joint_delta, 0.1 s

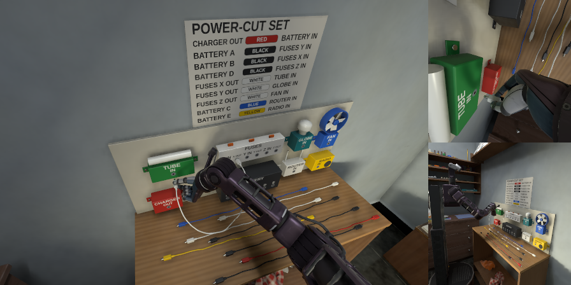R joints 43 19 -45 91 53 -69 153, 566 48 1020, 38 90 -22, 6 -26 -96, 3, tips 13 28 104, 14 49 106, 6 38 55, -8 35 49, -18 34 44. Torso joints 783. Base. Head -8 38. Camera 137 -13 1517, 78 -11 -61, -14 -99 0

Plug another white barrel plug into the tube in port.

R507495501487505498498497t501505499i501494498m500500499r500500500l500500500 B500500500
